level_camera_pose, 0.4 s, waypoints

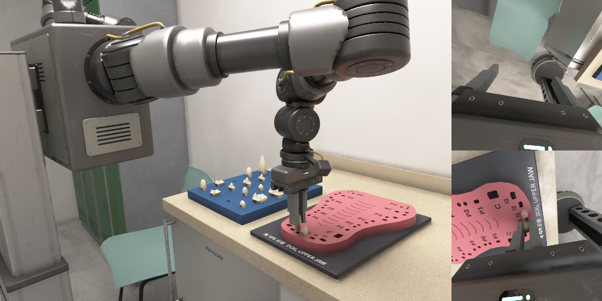R 140 329 722, 0 100 0, -80 0 -60, 11. L -360 132 1416, 0 100 0, 65 0 -76, 110. Base. Camera 400, -1 23 97, 100 5 0
R535582430500600500420500440011 L410533604500600500565500424110 B500500500

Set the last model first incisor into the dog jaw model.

R535588431500600500420500440000
